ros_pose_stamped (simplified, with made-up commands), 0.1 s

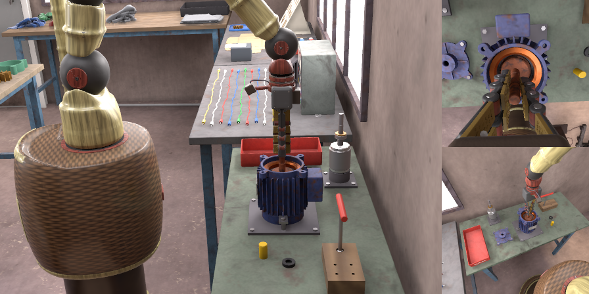R 522 -144 210, -1 0 -100, -26 -97 0, 13. Base. Camera 153 -1464 796, 14 91 -39, 98 -18 -5
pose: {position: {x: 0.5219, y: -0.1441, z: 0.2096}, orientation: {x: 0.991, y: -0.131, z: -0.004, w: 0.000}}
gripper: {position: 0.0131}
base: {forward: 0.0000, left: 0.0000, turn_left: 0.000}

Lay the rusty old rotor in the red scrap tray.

pose: {position: {x: 0.5234, y: -0.1445, z: 0.2157}, orientation: {x: 0.991, y: -0.131, z: -0.002, w: 0.001}}
gripper: {position: 0.0003}
base: {forward: 0.0002, left: 0.0001, turn_left: 0.000}
